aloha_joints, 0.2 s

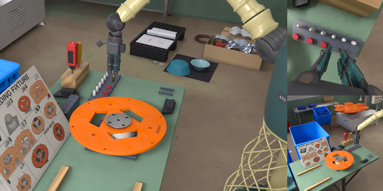R joints 154 44 -15 100 -42 -46 34, 628 -645 95, 0 1 -100, -63 -77 -1, 26. Torso joints 578. Base. Camera 1308 812 911, -44 -74 -51, -88 46 9
[2.684, 0.773, -0.255, 1.744, -0.739, -0.811, 0.601, 0.23, 0.578, 0.000, 0.000, 0.000]

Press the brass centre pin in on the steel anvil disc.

[2.668, 0.787, -0.271, 1.730, -0.748, -0.795, 0.584, 0.23, 0.578, 0.000, 0.000, 0.000]
